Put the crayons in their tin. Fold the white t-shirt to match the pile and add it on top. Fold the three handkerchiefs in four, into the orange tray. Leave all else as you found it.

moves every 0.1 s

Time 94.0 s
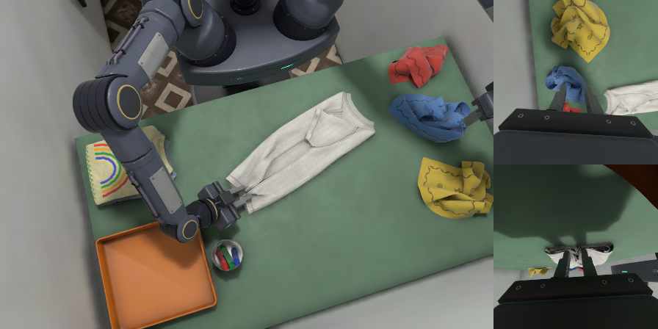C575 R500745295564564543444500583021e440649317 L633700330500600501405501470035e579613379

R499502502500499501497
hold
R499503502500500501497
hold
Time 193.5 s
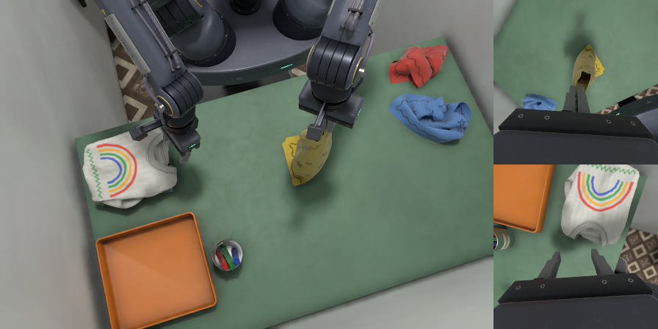C575 R457710315479597484440500580060e435602372 L545688319516598492413518546002e562602392

L521524490502500505500
L522525490502500504500e504508484
L522525489502500504500
L522524489502500504500
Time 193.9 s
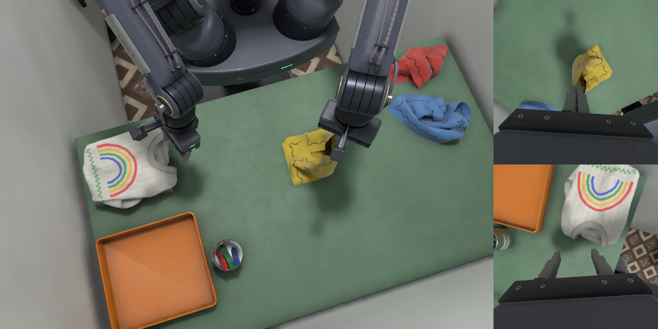C575 R457710315479597485440500580060e435603372 L555700314509600496412510546002e564606385

L522523489501500504500
L521524490502500504500
L521524490502500504500
L521524490502500504500
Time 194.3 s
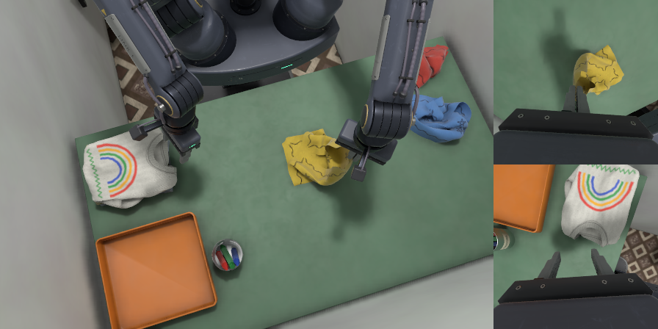C575 R457710315479597484440500580060e435603372 L564711309503600499412503547002e569611377

L522523489502500505500
L521522490502500505500
L520521491502500505500
L519521491502500505500
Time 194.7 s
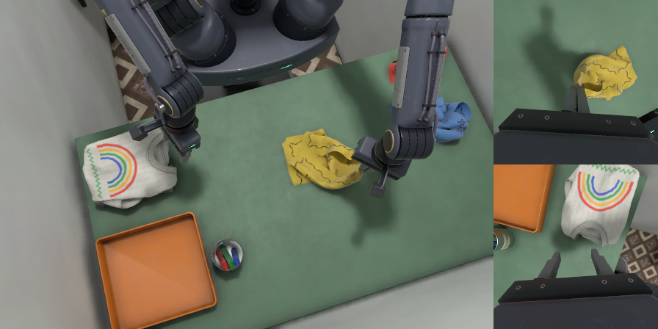C575 R457710315479597484440500580060e435603372 L574721304495600503412494547002e576619369

L520521490502500505500
L519520490502500505500
L517518492502500504500
L516517493502500504500
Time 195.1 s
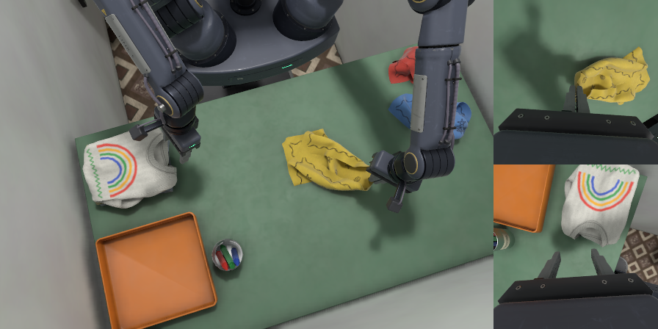C575 R457710315479597484440500580060e435603372 L582730300488599507412486546002e582629362

L511512495501500503500
L507507497500500502500
L503502499
hold
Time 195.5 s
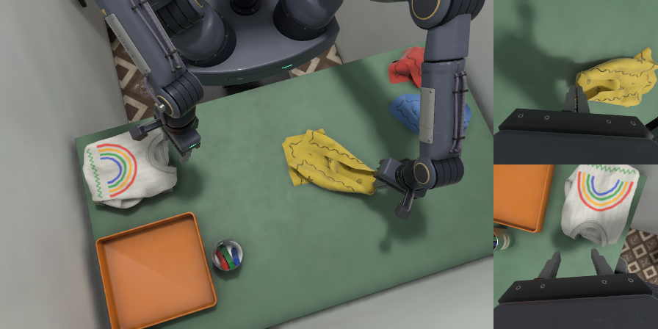C575 R457710315479597484440500580060e435603372 L586734298484598508413482546002e585634359

hold
hold
R505501501500499499472
R513502501501498499500
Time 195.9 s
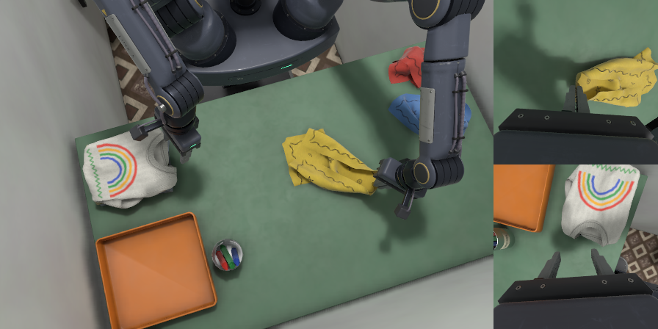C575 R458710315480597484440500580060e435603372 L586734298484598508413483546002e585634359

R523504502502496498500
R532507502503495497500e508504480
R538508502504495496500e511505475
R542509502504495495500
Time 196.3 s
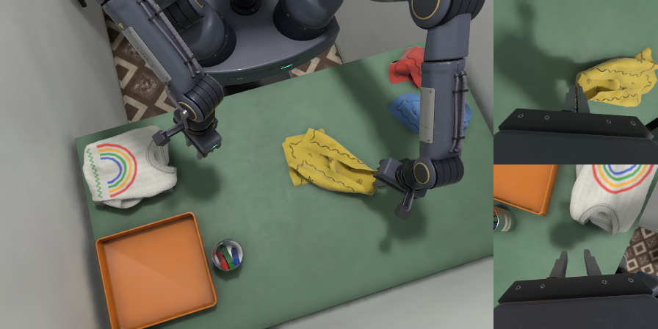C575 R469713315483598487435499576032e439604364 L586734298484598508413483546002e585634359

R545509502504494495500
R545509502504494496500
R543509502504494496500
R543509503504494495500
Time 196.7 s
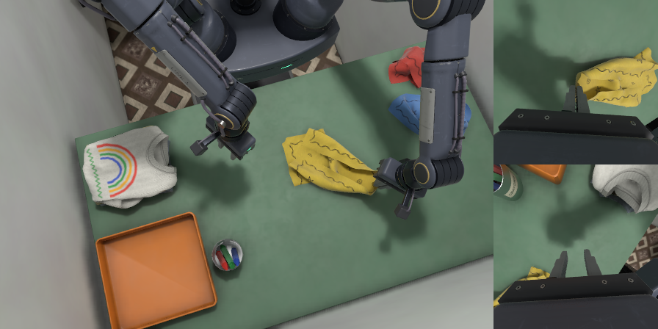C575 R491718316491599493428499570032e448607353 L586734298484598508413483546002e585634359

R543509502504494495500
R543509502503494495500
R541509502503495496500
R539509501503496497500e521515479
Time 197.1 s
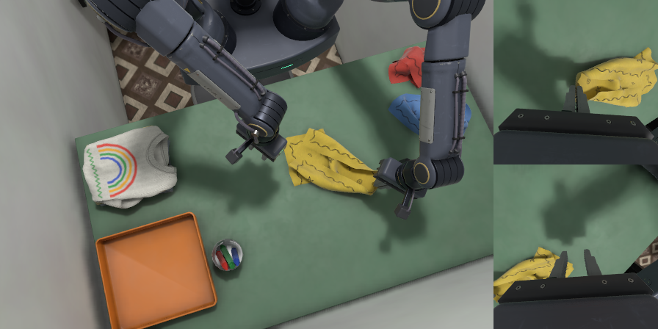C575 R510722317498600498422499563032e458612344 L586734298484598508413483546002e585634359

R536511500
R532512499500499498500 L500500501501500500500
R532512499
R529512498
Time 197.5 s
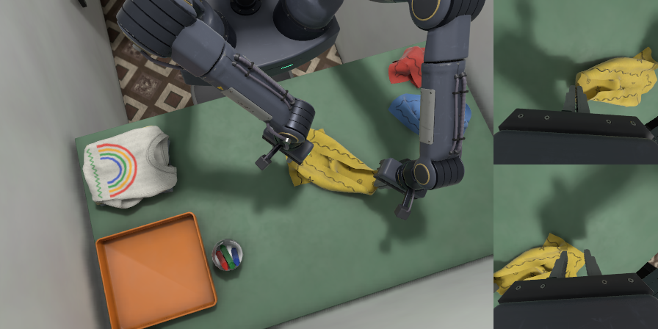C575 R525727316500600500421500561032e469618337 L586734298484598509413482546002e585634359

R522513499500500500500
R516515500
R509517500
R504517500
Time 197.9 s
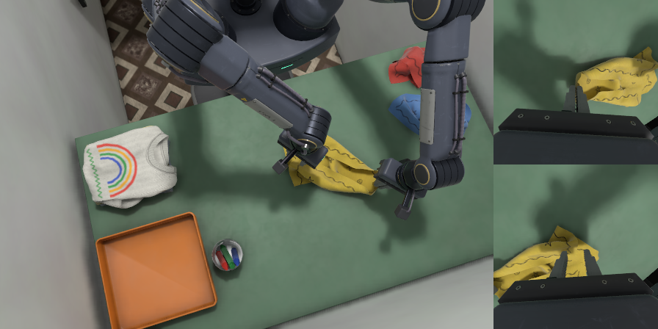C575 R533734316500600500421500561032e477624334 L586734298484598509413482546002e585634359

R501512501
R499507501
hold
hold
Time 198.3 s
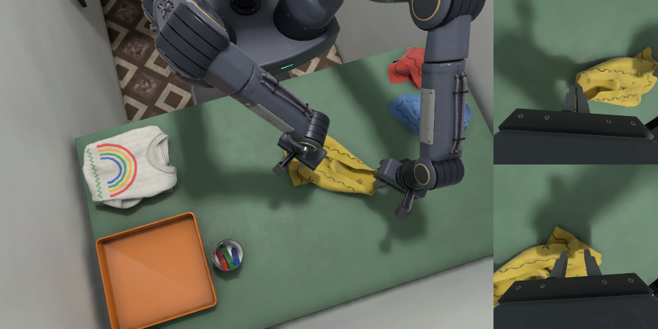C575 R533738316500600500421500561032e479625333 L586734298484598509413482546002e585634359

hold
R500501501
R500503501
R500506501500501500500
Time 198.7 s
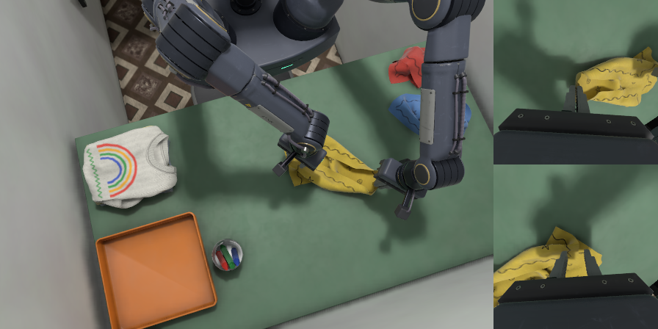C575 R534739316500600500421500561032e479626333 L586734298484598509413482546002e585634359

R500508502
R501510502500501500500
R501511502500501500500e504508495
R501510502500502500500e504508495
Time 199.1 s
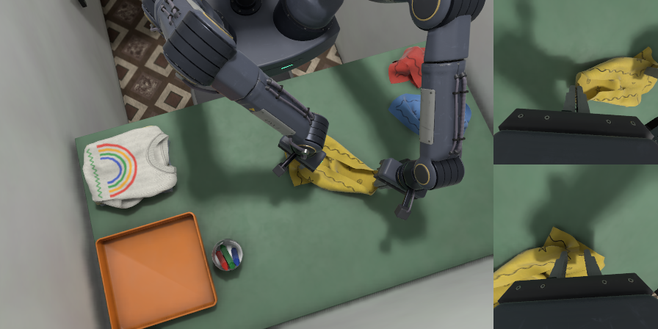C575 R534743316500600500422500562032e482628332 L586734298484598509413482546002e585634359

R500509501
R500506501
R500503501
R500501501
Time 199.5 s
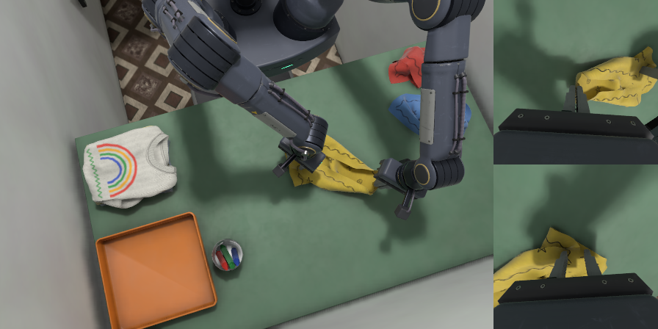C575 R534747316500600500423500563032e483630331 L586734298484598509413482546002e585634359

hold
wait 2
R499499501499500500496
hold
hold
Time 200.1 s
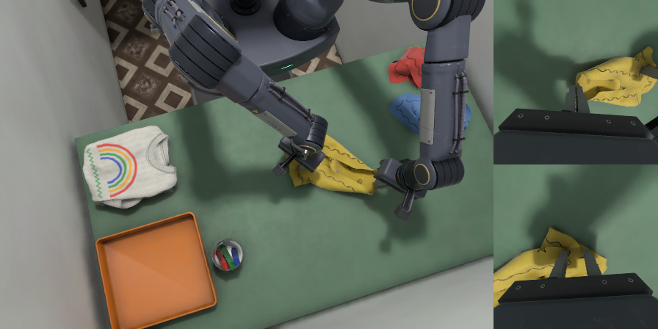C575 R534747317500600499423500563032e484630331 L586734298484598509413482546002e585634359

hold
R500500500500501499496
hold
R499499501500500500496
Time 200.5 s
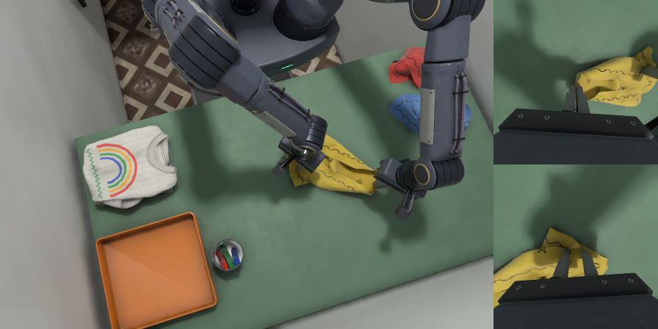C575 R535747316501600499423501564024e483630331 L586734298484598509413482546002e585634359

hold
R499499501500500500496
hold
R500500501500500500496
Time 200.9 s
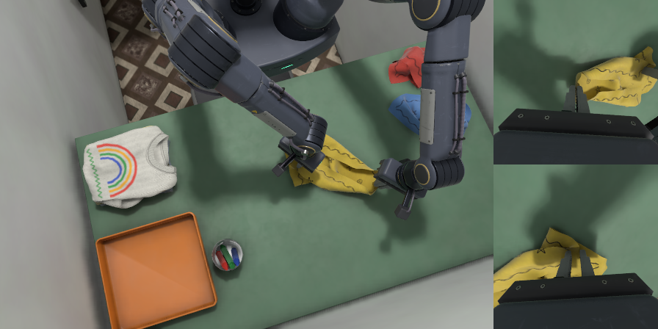C575 R534747316500600500423500564016e483630331 L586734298484598509413482546002e585634359

hold
R499499501500500500497
R499499500
R499499500500500500497
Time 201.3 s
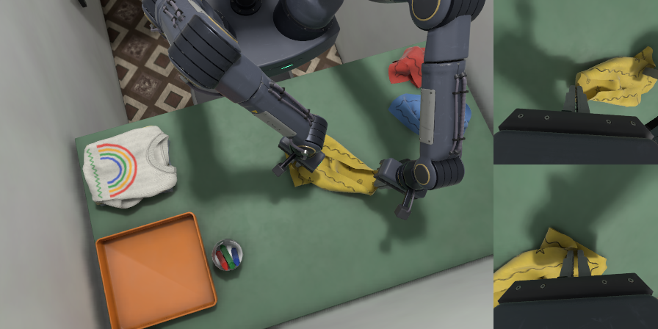C575 R534747316500600500423500564007e483630331 L586734298484598509413482546002e585634359

hold
hold
hold
R500500501500500500497
hold
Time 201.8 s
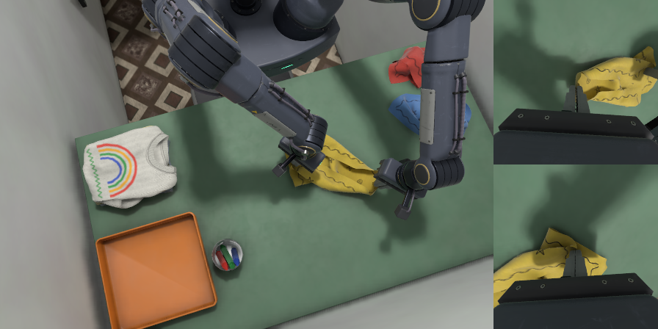C575 R534747316500600500423500564000e484630331 L586734298484598509413482546002e585634359

hold
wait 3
R499497501500500500540 L499495501500499500500
R499494501500500500540 L498490502499498499500
R498490501500500500540 L496482504499496498500
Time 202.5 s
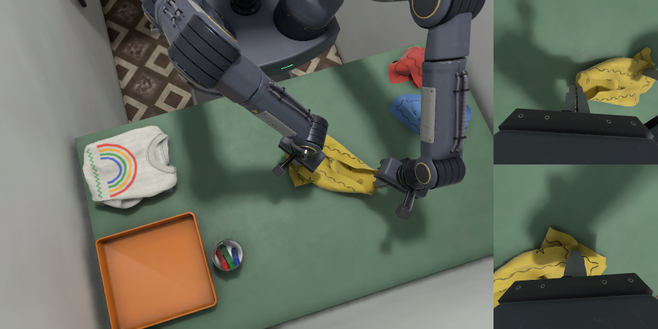C575 R535746316500600500423500564003e483629331 L586732298485599508412483545002e585633360

R497487501500500500540 L495475504499494497500
R496484501500500500533 L494470504499493497500
R496482501 L494468505499493497500
R495482501499498500500 L494468506499492497500
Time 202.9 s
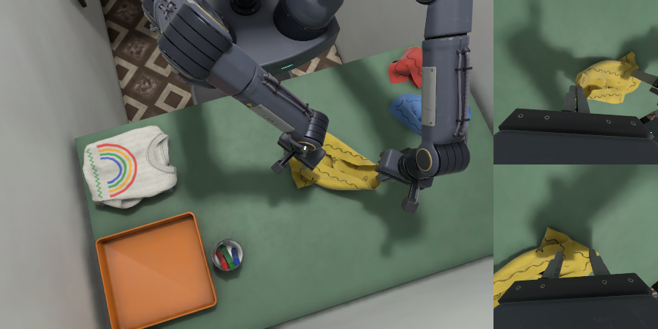C575 R533739317500600500423500564050e480625333 L583720300489599505407488536002e581624366

R494484500497495501500 L493469505499491499500
R492485499494492502500 L492470504500491501500
R489486500492490502500 L492473505500490502500
R488486499491487502500 L492473504500489503500
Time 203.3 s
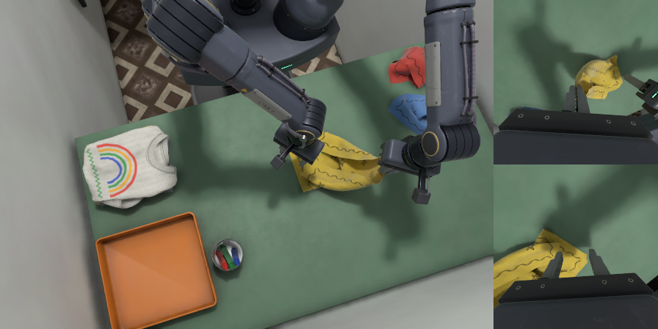C575 R530733316498600492416503555050e477620338 L580707302488599502403488522002e579617372

R487486499490486502500 L491473505500489504500
R487486499490486503500 L491474504500489505500
R487486499490486503500 L490473504500488505500
R487487498490486503500 L491474504500488505500
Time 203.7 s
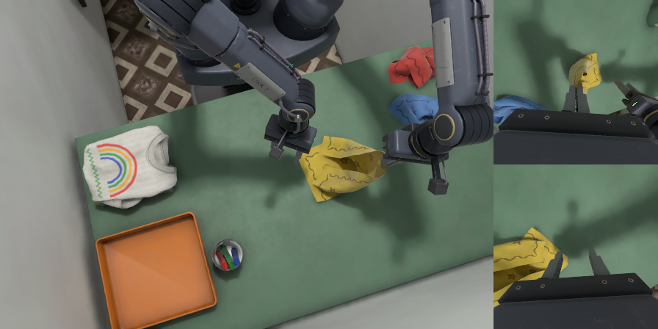C575 R524727315498597476406507534050e473613345 L577696303481598499402481505002e578613378

R486487498490486503500e488489513 L491474504500489504500
R487487499490486502500 L491474504500489504500
R487487499490486502500 L491474504500489504500
R487487499490485503500 L491473505500489505500
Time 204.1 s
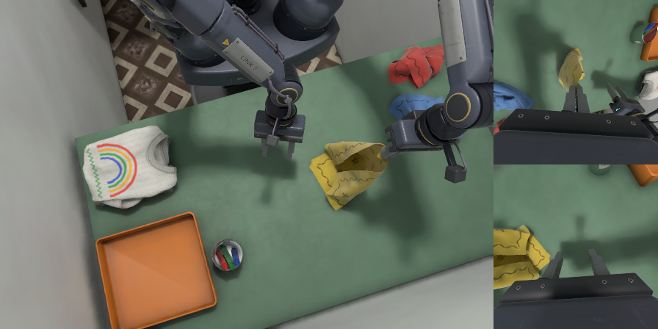C575 R519721314502592462401507512050e468608352 L573684305475597495404475488002e578610384

R486487498490486503500 L491474504499489505500
R487487498490486503500 L491475504500489504500
R487487499490486502500 L491475504500489504500
R490488499489487501500 L492477503499489504500
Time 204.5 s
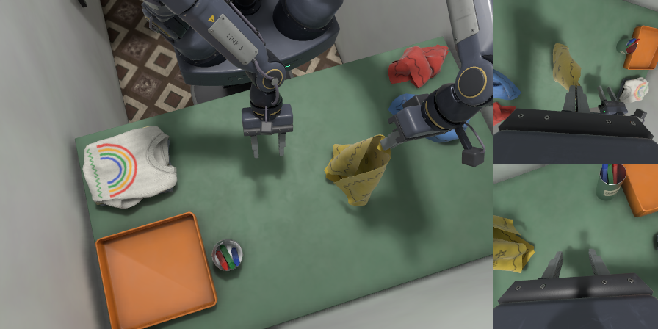C575 R513715313509586449401503489050e461604359 L569673306470595490409469472002e577607389

R493489500489487499500 L494479503499489504500
R497491501489487497500 L496483503498490504500
R500494501489488495500 L496487502498490504500
R503496502489488494500 L497490501498490504500
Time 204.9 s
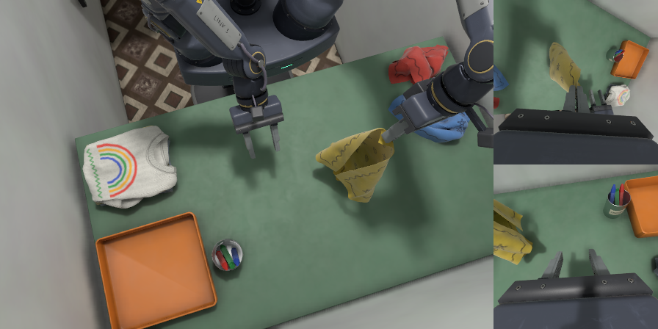C575 R511712313523575438405504469050e456603362 L567666307467593483417462459002e577605395

R505495502489488493500 L498491500497491503500
R506495502489488492500 L498490500497491503500
R505495502490488492500 L498490500497491503500
R505496502491489493500e488510481 L499493501498492503500
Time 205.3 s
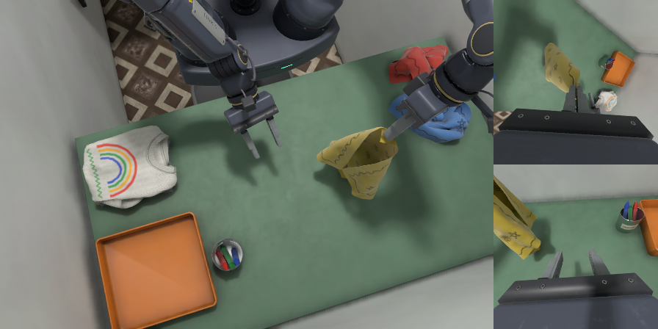C575 R513710314540563434412507454050e452605357 L566662307465590475425457450002e577603399

R504497503492491495500e485513476 L499494501498493502500
R504498503494492496500e475520470 L499494500498494502500
R504500503495493497500e464531463 L499494501499495502500
R503501503495494497500e455542460 L499495501499496501500
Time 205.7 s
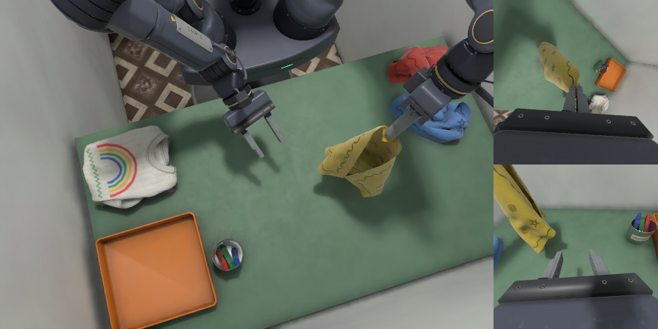C575 R516710315554552434420508440050e441614344 L566659306465588469432453443002e578602403

R502498501495495496500e448551463 L499496501499497501500
R502497502496495496500e446563467 L499496501499497501500
R501496501495495496500e446573473 L499495501499496501500
R502497501495494496500e446591479 L499495501498495501500
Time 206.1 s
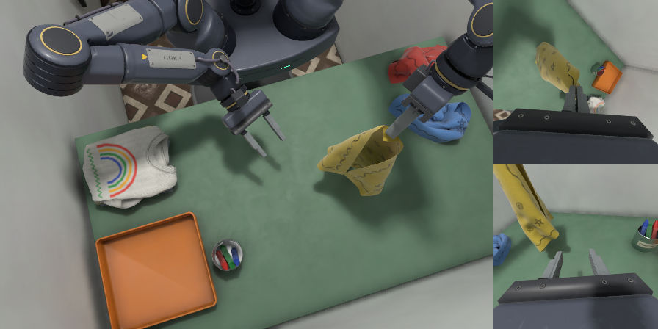C575 R516709315562545436425508434050e419640330 L566658306465587466436451440002e578602405

R502496501494494495500e449609489 L499495501498495502500
R502497501494494495500e460614503 L499495501499496502500
R502497501494494495500e473612516 L500494501499495502500
R504496501492491494500e481612533 L499493501498493502500
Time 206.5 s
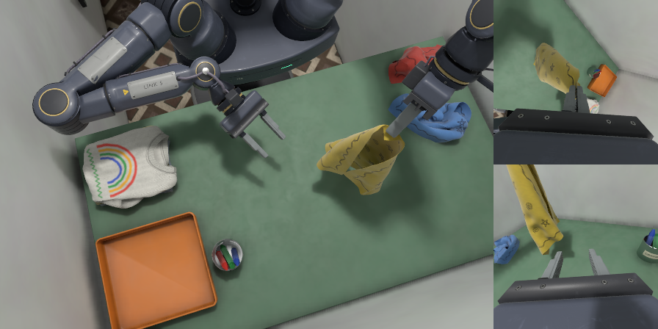C575 R517708315569537438431508428050e401687330 L565656306466586462441449438002e578602407

R505495502489489493500e487596544 L499491501497491503500
R505495503489489493500e491562541 L499492501497491503500
R505496503491490494500e492532531 L500492501498493503500
R504497502493492495500e494517521 L500494501499495502500
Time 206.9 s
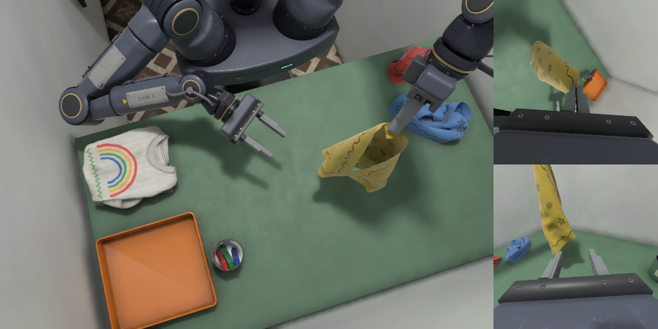C575 R519706316582519446445502417050e396716346 L565652306468583454453444432002e578601411

R502498502495495497500e496511513 L500496501499496501500
hold
hold
R501499501500500499500
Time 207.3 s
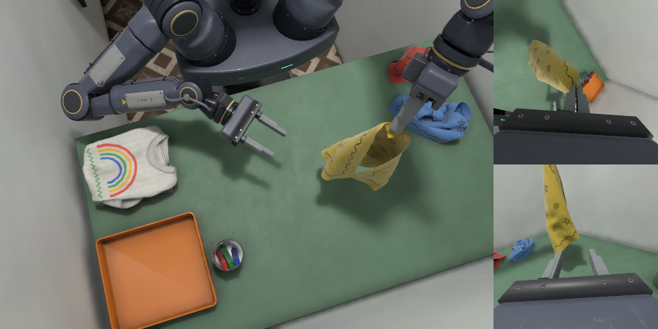C575 R520705316585514449449500414050e395719350 L565652306469582452456443431002e578601412

hold
R500500501
hold
hold
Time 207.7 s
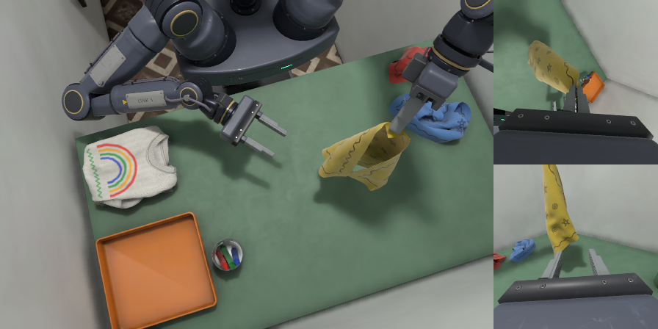C575 R520705316585514449449500414050e395720350 L565652306469582452455443431002e578601412

hold
hold
hold
hold
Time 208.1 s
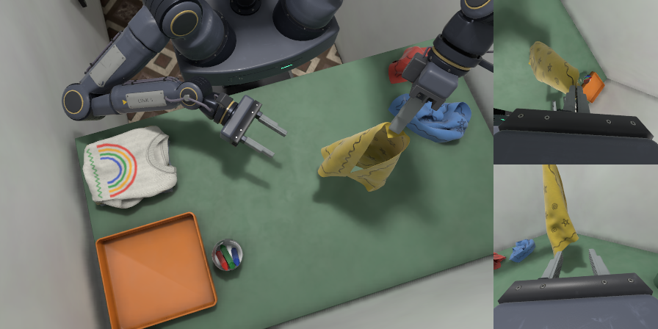C575 R520705316585514449449500414050e395720350 L565652306469582452455443431002e578601412

hold
hold
hold
hold
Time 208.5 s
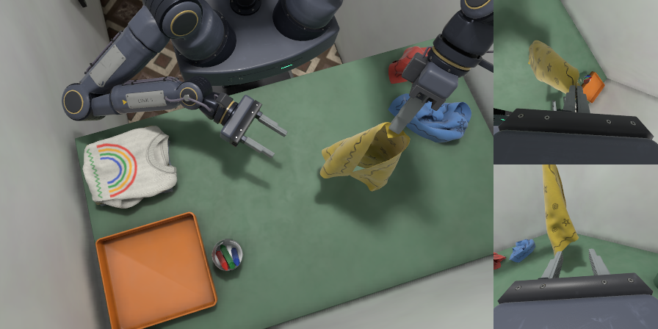C575 R520705316585514449449500414050e395720350 L565652306469582452455443431002e578601412

hold
hold
hold
hold
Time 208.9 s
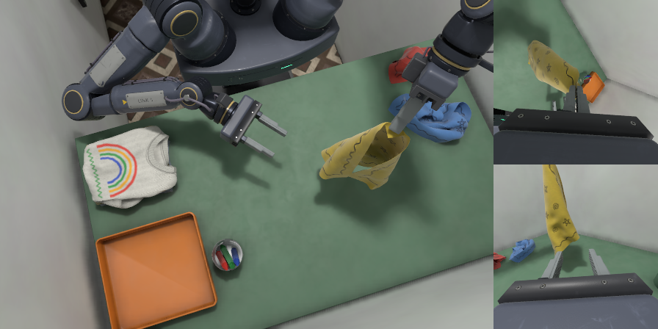C575 R520705316585514449449500414050e395720350 L565652306469582452455443431002e578601412

hold
hold
hold
hold
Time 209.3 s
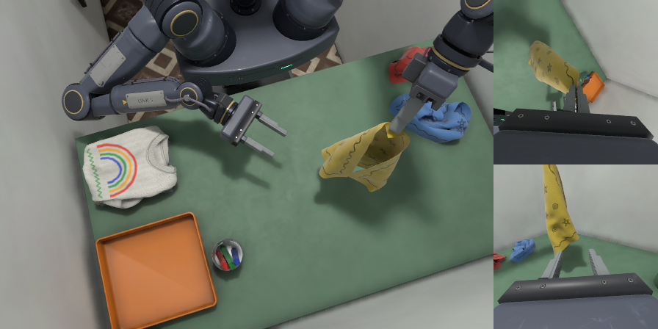C575 R520705316585514449449500414050e395720350 L565652306469582452455443431002e578601412

hold
hold
hold
R500498500500500501500 L500498501499501500500
R501496500e501495495 L499497501499503500500
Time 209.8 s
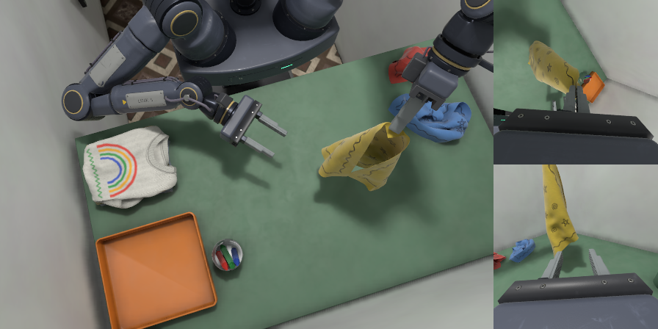C575 R520705316585514449449500414050e395719349 L565651306468582452455442432002e578601412

R501493499501499502500e502493492 L499495501500506500500
R501491498502499503500e501487488 L500493500500509500500
R501489498502499504500e500478484 L500492500500511500500
R501487498502499504500 L500491500500512500500
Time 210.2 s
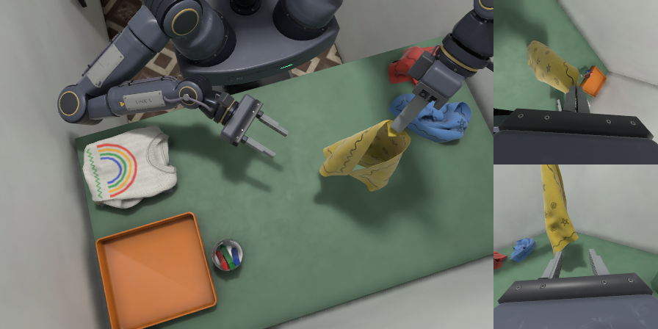C575 R520702315585519451450500414050e396713345 L565649306463582456447442438002e578601409

R501487497503499504500 L499491500500512500500
R501487497503499505500 L499491499500512501500
R501487498502499504500 L499491499500512501500
R502487498502499504500 L499491500500512500500
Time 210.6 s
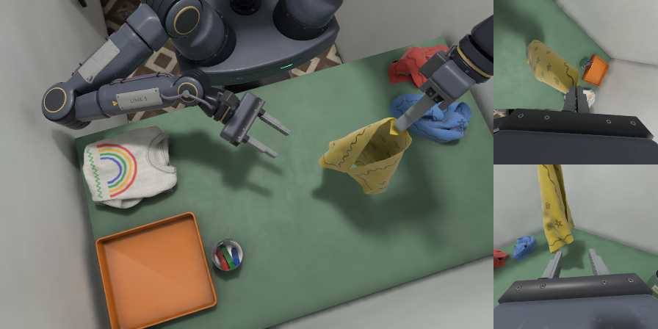C575 R521696313584527453451500413050e395698338 L564645305454582464436442449002e578602403

R504488497502499504500 L499492500500513500500
R506488496502498505500 L499493500500513500500
R508490496502497505500e504460491 L500494500500512500500
R509490496502497504500e507461493 L499493500500512500500
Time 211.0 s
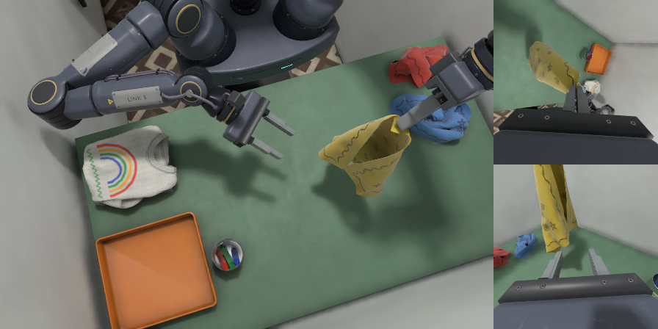C575 R522692311583533456453500412050e397683333 L564642304449582472428442460002e579604396

R510490495502497504500e510467493 L499494500500513500500
R511491495502497504500e512470493 L499495499500513500500
R511491495502497504500e513472494 L500495499500512500500
R511490496502497505500e512474494 L499494500500512500500
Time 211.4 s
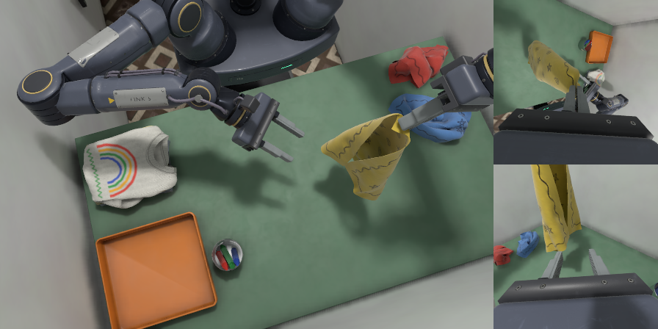C575 R528687308583541461458500409050e401669331 L564640303445582484422443476002e579608388

R510491496502497504500e512479495 L499495501500511500500
R508492497502498503500e509482497 L499496500500510500500
R505494498501498502500e508489498 L499497500500507500500
R504496499500499502500 L499498501500505500500
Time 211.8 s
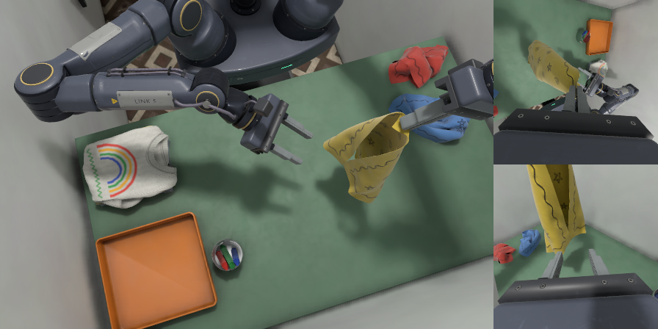C575 R531684307582546465461500408050e405661329 L563638303443582492419443488002e579612381

hold
hold
L500499501
hold
hold
